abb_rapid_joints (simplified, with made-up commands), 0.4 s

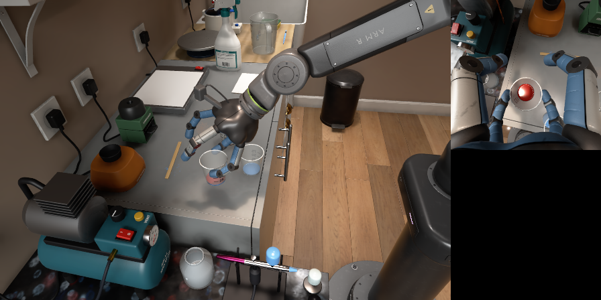R joints -53 18 -45 106 -146 -19 -70, 625 151 135, 68 15 -72, -35 -80 -49, 86, tips 0 -50 147, 49 0 147, 0 52 147, -51 0 147. Camera 434 614 567, 22 -72 -66, -97 -23 -7
MoveAbsJ [-53.4,18.2,-44.7,105.7,-146.3,-19.3,-69.9], v10, fine, tool0;
g_MoveTo 85.6;
Set_thumb [0.0,-50.0,146.6];
Set_index [49.3,0.0,146.5];
Set_middle [-0.4,51.6,147.2];
Set_ring [-50.7,0.3,146.9];

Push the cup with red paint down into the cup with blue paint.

MoveAbsJ [-74.1,14.4,-70.6,109.9,-149.8,-23.0,-65.4], v300, fine, tool0;
g_MoveTo 81.6;
Set_thumb [0.0,-49.8,146.6];
Set_index [49.7,0.0,146.6];
Set_middle [-0.4,47.6,146.2];
Set_ring [-47.9,0.6,146.9];
